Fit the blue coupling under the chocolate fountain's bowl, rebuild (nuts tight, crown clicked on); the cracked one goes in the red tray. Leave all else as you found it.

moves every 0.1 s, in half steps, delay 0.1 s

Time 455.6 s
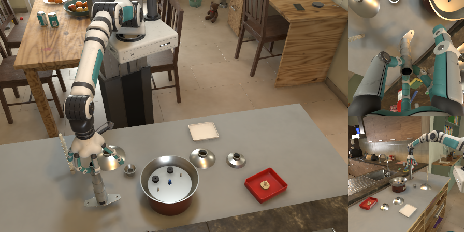C541 R431705423500600495493495400021t500482643i589471645m511516644r489515643l411471645e439618526

R553412516500490500500i499501500
R569426517500488500500
R583442521500486500500
R590458523500484500500
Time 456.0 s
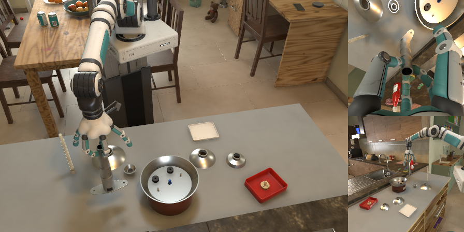C541 R442686426500600495500495400021t500482643i589471645m512515644r489515643l411471645e444610530

R594472526502482500500
R596482526502482500500
R598486524500482500500
R598488524500482500500
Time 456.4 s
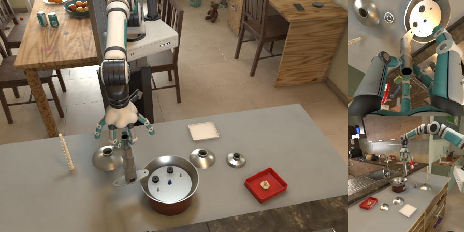C541 R463680430500600495513495401021t500482643i589471645m512515644r489515643l411471645e453605534

R598488526500482498500
R596492524500482498500
R590502523500482500500
R577518520500486500500
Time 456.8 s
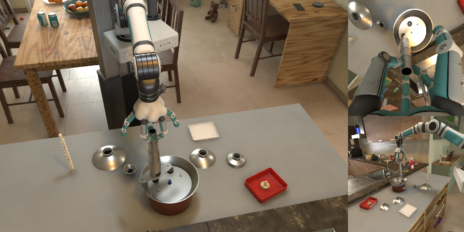C541 R485679434501600495527495404021t500482643i589471645m512515644r489515643l411471645e461603536

R543542511500492498500
R512558505
R498550502
R496528502
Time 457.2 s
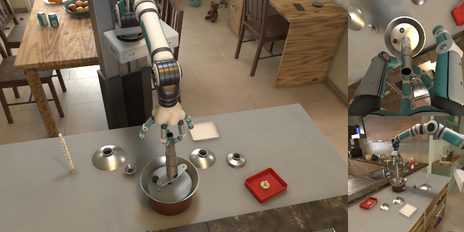C541 R496687436501600496533496406021t500482643i589471645m512515644r489515643l411471645e466606536

R498510504
hold
hold
hold
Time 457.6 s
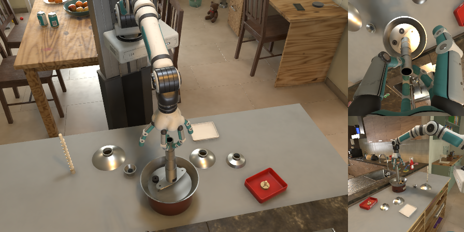C541 R496692437502600496533495406021t500482643i589471645m512515644r489515643l411471645e466606535

hold
R498498502
R496498502
R496498500
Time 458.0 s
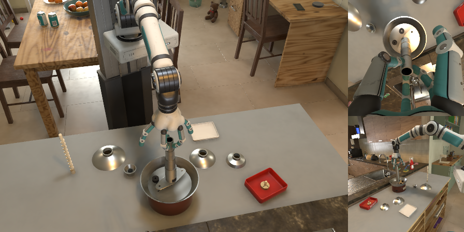C541 R496691436502600496533495406021t500482643i589471645m512515644r489515643l411471645e466606535

hold
R498498502
hold
hold
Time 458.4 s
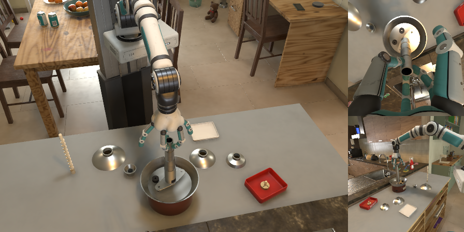C541 R495692436502600496533495406021t500482643i589471645m512515644r489515643l411471645e466607535

R498496502500500502500
hold
R498498504500502502500
R498500504
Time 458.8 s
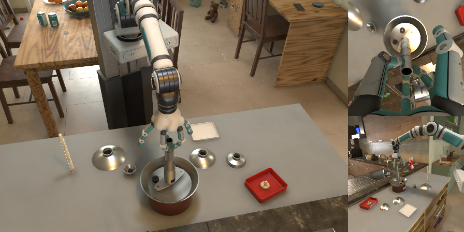C541 R495692436501600496533496406021t500482643i589471645m512515644r489515643l411471645e466607535

R500506502
R500514502
R498510502
R498502502
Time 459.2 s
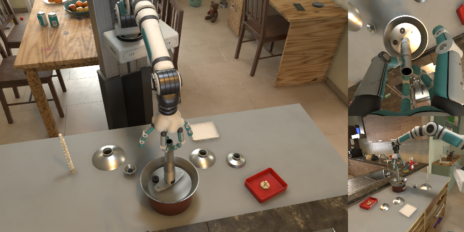C541 R495694436500600496532496405021t500482643i589471645m512515644r489515643l411471645e467608534

hold
Rt501521487m489482487r512484488
hold
R498500502
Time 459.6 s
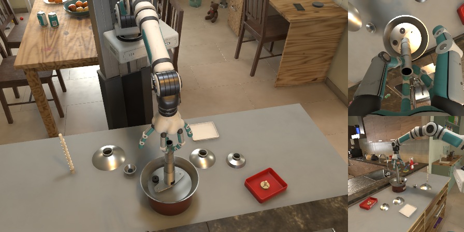C541 R495695436500600496532496405021t500482643i589471645m512515644r490515643l411471645e467608534

R498504502
R498508502498500500500
R500508504
R500504504500496500500
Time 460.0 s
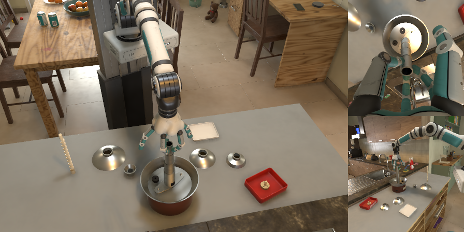C541 R495696436500600495532495405021t500482643i589471645m512515644r490515643l411471645e467608534

R500502502500494500500
R498502502500494500500
R498500502500492500500
R500500502500496500500
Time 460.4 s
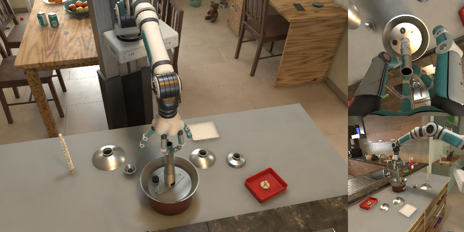C541 R495697436500600495536496407021t500482643i589471645m512515644r490515643l411471645e467608534

R500502502500502500500
R498500502500506498500
R498500504500508498500
R500500502498508500500t501521486r511484488
